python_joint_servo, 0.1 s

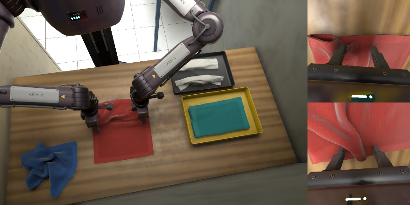R joints 84 29 -123 108 -56 -29 85, 405 -118 32, 22 -4 -97, 96 -16 22, 68. L joints 83 29 -120 103 -51 -25 -120, 435 98 31, 22 -4 -97, 96 -16 22, 59. Torso joints 804. Base. Camera 701 29 1012, -30 14 -94, 32 95 3
right.servo_j([1.460, 0.504, -2.140, 1.883, -0.974, -0.502, 1.484])
right.gripper.move(0.068)
left.servo_j([1.443, 0.501, -2.100, 1.792, -0.894, -0.434, -2.094])
left.gripper.move(0.059)
torso.move(0.804)
base.move(0.000, 0.000, 0.000)

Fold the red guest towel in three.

right.servo_j([1.456, 0.497, -2.121, 1.837, -0.990, -0.413, 1.458])
right.gripper.move(0.044)
left.servo_j([1.442, 0.481, -2.087, 1.747, -0.934, -0.355, -2.096])
left.gripper.move(0.042)
